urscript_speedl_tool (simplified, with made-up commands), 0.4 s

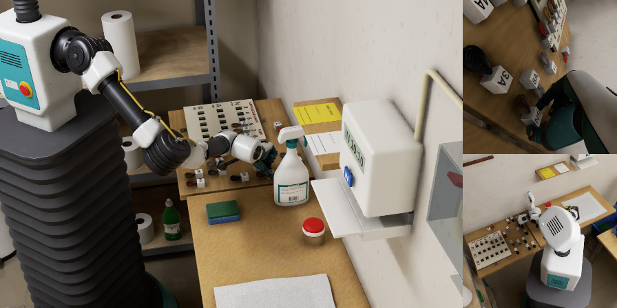R 64 1249 1644, 46 88 7, -8 -4 100, 12, tips 15 28 125, 15 66 126, 6 44 74, -10 40 66, -21 39 59. Base. Camera 2092, -3 58 81, 100 5 0

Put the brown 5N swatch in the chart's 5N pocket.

speedl(in_tool([-0.003, 0.001, -0.007, 0.00, 0.00, 0.00]), a=5)
rq_move(255)
set_thumb([0.001, 0.010, -0.004])
set_index([0.001, -0.012, -0.004])
set_middle([0.000, 0.000, -0.003])
set_ring([0.000, 0.000, 0.000])
set_little([0.000, 0.000, 0.000])
set_base([0.000, 0.000, 0.000])
